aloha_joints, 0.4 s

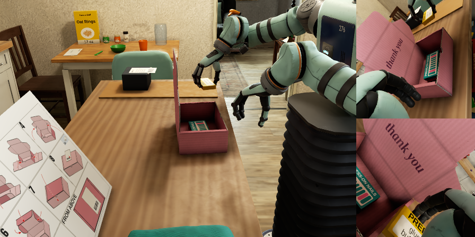R joints 54 49 -42 128 80 -115 99, 450 -125 994, 0 0 -100, 98 18 0, 41, tips 13 15 104, 18 68 105, 4 69 105. L joints 31 73 -20 135 96 -76 35, 388 199 1009, 4 -4 -100, -68 74 -5, 44, tips 13 -11 104, 18 -68 105, 3 -68 105. Torso joints 271. Base. Camera 608 932 1363, -5 -90 -42, -100 6 -2
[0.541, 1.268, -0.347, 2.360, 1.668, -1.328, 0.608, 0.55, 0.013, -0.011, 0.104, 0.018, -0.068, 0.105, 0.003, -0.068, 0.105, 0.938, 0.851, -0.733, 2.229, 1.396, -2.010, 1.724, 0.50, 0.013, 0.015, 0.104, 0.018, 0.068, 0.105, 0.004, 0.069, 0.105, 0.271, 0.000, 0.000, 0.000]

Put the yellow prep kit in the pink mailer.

[0.539, 1.269, -0.345, 2.362, 1.667, -1.326, 0.608, 0.55, 0.012, -0.011, 0.104, 0.018, -0.068, 0.105, 0.003, -0.067, 0.105, 1.099, 0.560, -0.902, 2.023, 1.337, -2.133, 1.922, 0.32, 0.014, 0.026, 0.102, 0.018, 0.061, 0.105, 0.004, 0.065, 0.104, 0.271, 0.000, 0.000, 0.000]
